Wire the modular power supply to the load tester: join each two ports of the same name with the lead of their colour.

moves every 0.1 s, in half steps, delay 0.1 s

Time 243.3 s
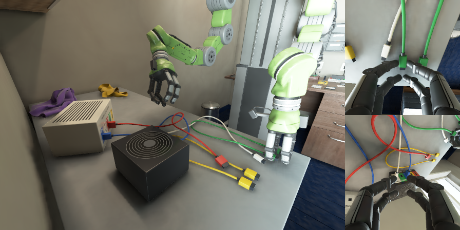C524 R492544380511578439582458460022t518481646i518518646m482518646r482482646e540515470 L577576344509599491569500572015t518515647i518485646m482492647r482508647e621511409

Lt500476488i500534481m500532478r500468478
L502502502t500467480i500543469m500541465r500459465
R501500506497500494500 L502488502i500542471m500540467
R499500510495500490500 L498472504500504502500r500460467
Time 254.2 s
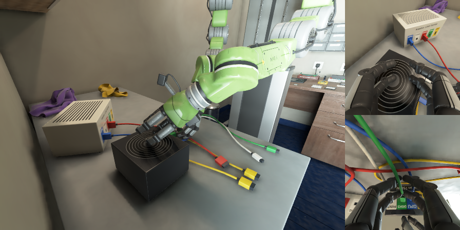C524 R504570366461582458573500431000t518492646i518508647m482509643r482491643e553518466 L483551342425563521527500596028t519521646i518478646m482479646r482523646e586498379

hold
hold
Lm500498502r500499502
Lm500497502
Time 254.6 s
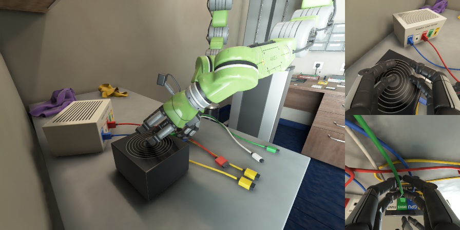C524 R504570366461582458573500431000t518492646i518508647m482509643r482491643e552518466 L483551342425563521527500596028t519521647i518478646m482479646r482523646e586498379

R496502498 Lr500498502
L503526506
R496502498 Lm500496501
hold
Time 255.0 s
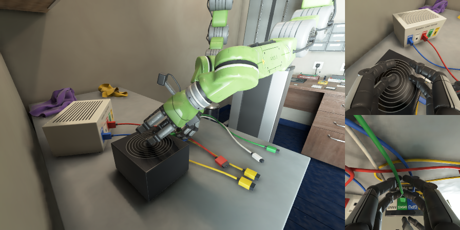C524 R504570366461582458573500431000t518492646i518508647m482509643r482491643e552518465 L483551342425563521527500596028t519521647i518478646m482479647r482522647e586498379

hold
hold
Lm500496501
hold
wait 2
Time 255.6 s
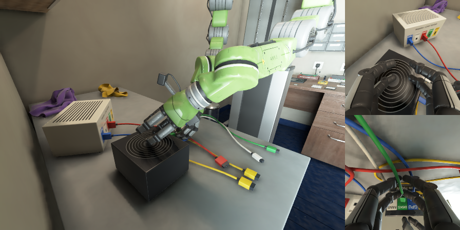C524 R504570366461582458573500431000t518492646i518508647m482509643r482491643e552518465 L483551342425563521527500596028t519521647i518478646m482479646r482522647e586498379

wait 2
Lm500495501
hold
Lm500495502
Lr500500501
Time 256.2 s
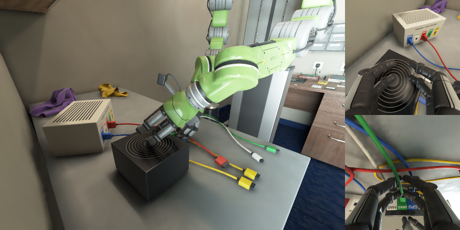C524 R504570366461582458573500431000t518492646i518508647m482509643r482491643e552518465 L483551342425563521527500596028t519521646i518478646m482478646r482522647e586498379

hold
R498502498504502502500
R498502496508504499500
R498502496510504499500
R496500496512504499500
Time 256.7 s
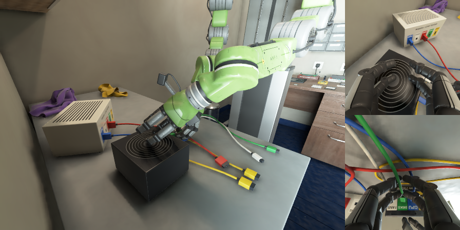C524 R504570366460583461572502430000t518492646i518508647m482509643r482491643e552518464 L483551342425563521527500596028t519521647i518478646m482479647r482522647e586498379

R495500494514504498500
R495500494514504498500 Lm500494502
R496500496512504499500
R496500496512504497500
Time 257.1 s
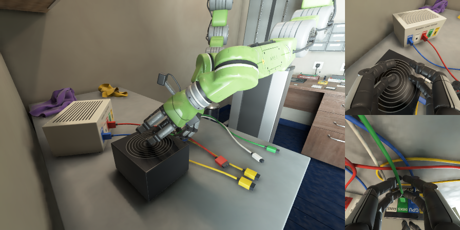C524 R503570366460586470570507429000t518492646i518508647m482509643r482491643e551515458 L483551342425563521527500596028t519521646i518478646m482479647r482522647e586498379

R496502496510504497500
R495502494
R495502494 Lm500493502
R493500495
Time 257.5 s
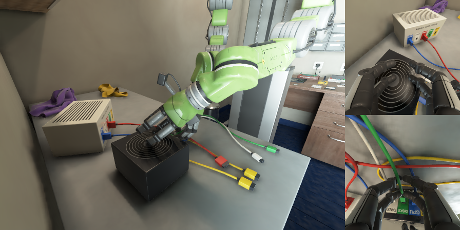C524 R503570365460589476568511427000t518492646i518508647m482508643r482491643e549513453 L483551342425563521527500596028t519521647i518478646m482479647r482522647e586498379

R491500495
R493500493
R493502493
R493500493
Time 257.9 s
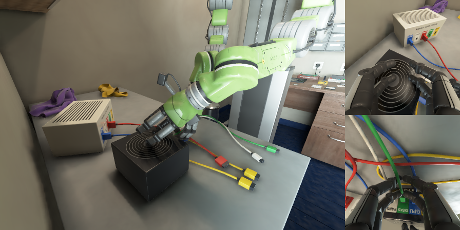C524 R501570364460589476568511427000t518492646i518508647m482508643r482491643e549512452 L483551342425563521527500596028t519521646i518478646m482479647r482522647e586498379

R491500493 L503526506m500492501
R491498491 L505526508
R489496489
R489496487 L505526506r500502501
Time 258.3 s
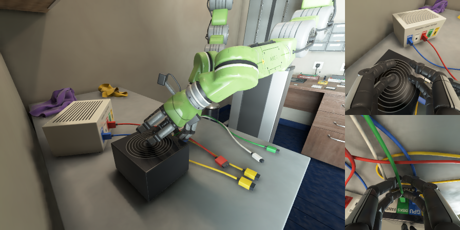C524 R501570363460589476568511428000t518492646i518508647m482509643r482491643e548512451 L483551342425563521527500596028t519521646i518478646m482477646r482520646e586498379

R486496485 L505526506m500495502r500503501
R486496485 Lr500504501
R486498485 Lm500496502
Lm500497502r500505502
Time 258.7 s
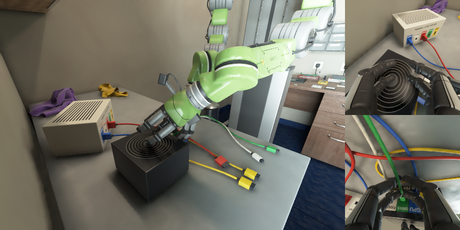C524 R500570362460589477568511428000t518492646i518508647m482508643r482491643e547511450 L483551343425563520527501596028t519522647i518478646m482476646r482519646e587499380

L504526504r500506502
R491498489500502500500
Lm500498501r500507501
hold
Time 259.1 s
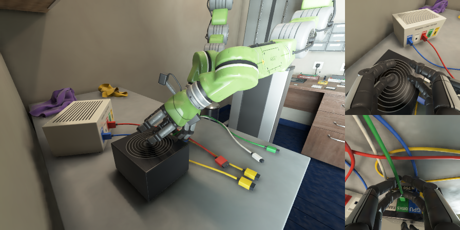C524 R500570362460589477568512428000t518492646i518508647m482508643r482491643e547511450 L483551342425563520526501596028t519522647i518478646m482476647r482520646e587499380

Lm500498501r500508501
R491500491 Lr500507502
R493500493 L502526502m500498501r500507502
R495502494 Lm500499501r500508502
R498504496 L500526500
R498504498 Lr500507503
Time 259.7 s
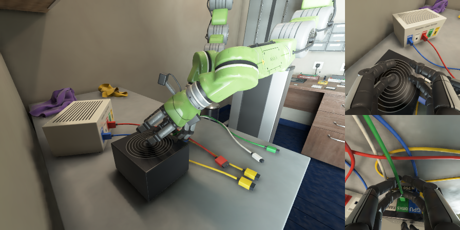C524 R500570362460589476568511428000t518492646i518508647m482508643r482491643e547511450 L483551342425563520527501596028t519522647i518478646m482478647r482522646e586498380

R498502498 Lr500505503
hold
R498502498 Lm500495502r500504503
hold
Rt500492500i500509500m500509504r500492504 Lm500494502r500504503
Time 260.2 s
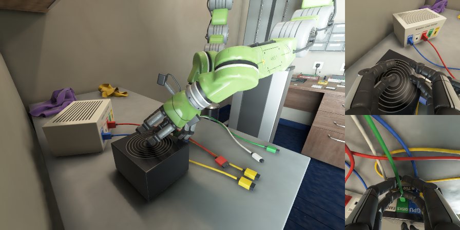C524 R500570362460589476568511427000t518492646i518508647m482508643r482491643e548511450 L483551341425563521527500596028t519522647i518478646m482480647r482524646e586498379

Rt500489501i500514500m500514505r500487505
Ri500516500m500516505r500486505 Lr500503502
Rt500496500i500513500m500516504r500493501
Ri500509500m500514503r500498500 Lm500494501
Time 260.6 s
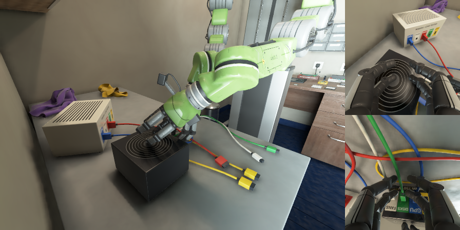C524 R500570363460589476568511427021t518482647i518519646m482514646r482481647e548511450 L483551342425563521527500596028t519522647i518478646m482479647r482523647e586498379

Rm500514502r500499499
R500498496i500503501 L500520504m500494501
R504488498i500501501m500513502 L500504504
R508472501t500501500i500504500m500507501 L502478504496502496500r500504502
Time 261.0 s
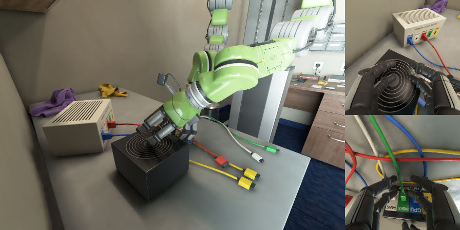C524 R500570363460589477568511428027t518482647i518525646m482520647r482481646e548512451 L483551342426563521527500596028t519522647i518478646m482478647r482522647e586498379

R515456504498500498500t500504499i500496499m500494499r500506499 L508446503491504495500m500495501
R516442514496496496500t500508497i500490497m500485496r500512496 L528434501483510488500m500501500r500499500
R509440531495494494500t500510496i500484495m500480493r500516494 L562464499469520475500m500504499r500497498
R495442543491492489500t500495501i500498501m500502500r500496501 L586498497458526466500
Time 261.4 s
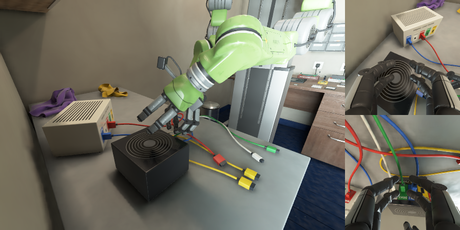C524 R502561364463589474570509429015t518487645i518519645m482513645r482488644e549511454 L487542341432570518532507594028t519522647i518478646m482474648r482525648e588496381

R475450551486488483500i500503503m500509503 L594524494458530462500m500503499
R458460559482482480500 L592536492459534458500
R446470562479480476500 L591540490463536458500
R442478563479480476500r500498501 L594538492467538455500
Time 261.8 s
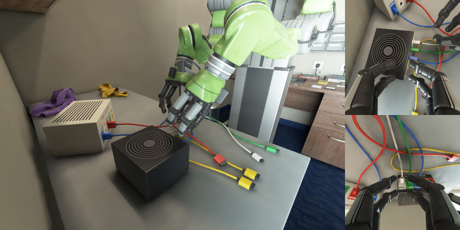C524 R497551375477589461577492436021t518481646i518519646m482518646r482482646e548511464 L507548339456590507556522580028t519522647i518478646m482478647r482522647e592496386

R444480558479482478500 L594540492469538453500
R452484554482484480500 L590536492473538455500
R457486547484486482500 L584534493479534458500
R462486540486488485500 L570534494484530464500
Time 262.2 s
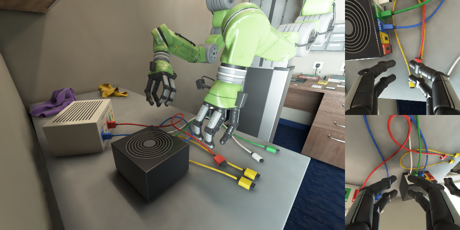C524 R486547386497584447581471449022t518481646i518519647m482519646r482481647e543511471 L527556337486599495581514557028t519522647i518478646m482478646r482522647e595498389

R469488534489488489500 L552536496489524469500
R477492527491490491500 L534534498491516477500
R482494520493494493500 L516528500495508487500
R489496513495496494500 L504520502497504494500
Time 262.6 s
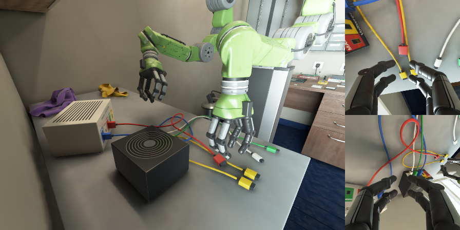C524 R479545393509579440582460459022t518481646i518519647m482519646r482481647e537510473 L537564336504599488590502544028t519522647i518478646m482478646r482522647e595501391

R497496506 L502508502500502498500
hold
R502498502
hold
hold
